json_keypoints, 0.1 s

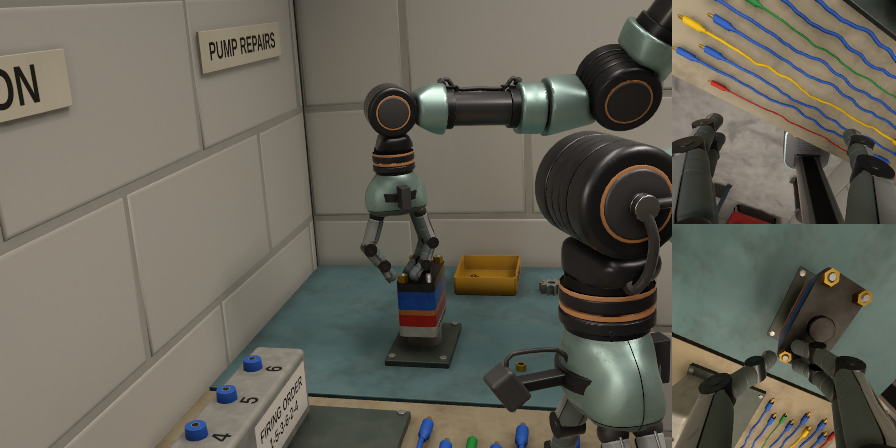R 522 -406 141, -1 0 -100, -100 -7 1, 15, tips 0 -17 145, 12 16 147, -12 16 146. L 545 237 162, 0 0 -100, 0 -100 0, 126, tips 0 75 145, 12 -74 147, -12 -74 147. Base. Camera 789 687 521, -15 -95 -26, -98 18 -8
{"right": {"points": [523.0, -405.7, 261.0, 539.7, -404.5, 140.9, 504.4, -407.1, 141.2], "thumb": [0.0, -16.6, 145.3], "index": [11.5, 15.8, 146.7], "middle": [-11.5, 16.0, 146.2]}, "left": {"points": [545.4, 236.8, 282.3, 545.1, 164.0, 162.1, 545.1, 310.1, 162.4], "thumb": [0.0, 75.1, 145.4], "index": [11.5, -74.1, 146.5], "middle": [-11.5, -74.1, 146.5]}, "base": [0.0, 0.0, 0.000]}

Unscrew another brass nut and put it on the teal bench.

{"right": {"points": [521.6, -405.3, 259.8, 539.0, -404.5, 139.7, 503.5, -407.1, 139.8], "index": [11.5, 15.9, 146.7], "middle": [-11.5, 16.1, 146.2]}, "left": {"points": [545.6, 236.7, 282.3, 545.3, 163.9, 162.1, 545.3, 310.0, 162.5]}, "base": [0.2, 0.1, 0.000]}
